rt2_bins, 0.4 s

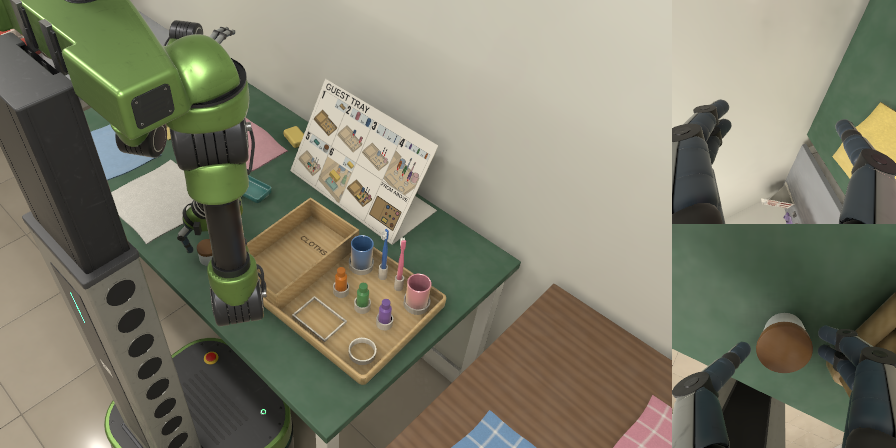R 186 70 42, 0 0 -100, 67 -74 0, 75, tips 0 -46 145, 12 46 147, -12 46 147. L 628 538 236, 85 33 -40, -42 -3 -91, 118, tips 0 68 146, 12 -67 147, -12 -67 147. Base. Camera -362 -972 1312, 49 49 -72, 72 -70 0

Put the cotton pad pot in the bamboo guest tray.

0 128 128 125 128 128 128 100 128 128 128 128 128 128 128 129 128 128 128 128 128 128 128 16 128 128 128 128 128 128 128 128 128 128 128 128
